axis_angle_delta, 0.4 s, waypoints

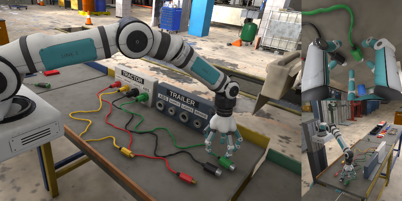R 670 -383 928, -3 -14 -99, -1 -99 14, 90, tips 0 -53 146, 51 -17 146, 31 43 146, -31 43 147, -50 -17 146. Base. Camera -80 -625 1493, 68 57 -46, 67 -74 7

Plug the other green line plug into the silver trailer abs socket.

position: 0.2 -0.4 -4.3; rotation: 0.04 -0.56 0.83 0.6; gripper: 9.1; thumb: 0.0 0.0 0.0; index: 0.0 0.0 0.0; middle: 0.0 0.0 0.0; ring: 0.0 0.0 0.0; little: 0.0 0.0 0.0
base: 0.0 0.0 0.0
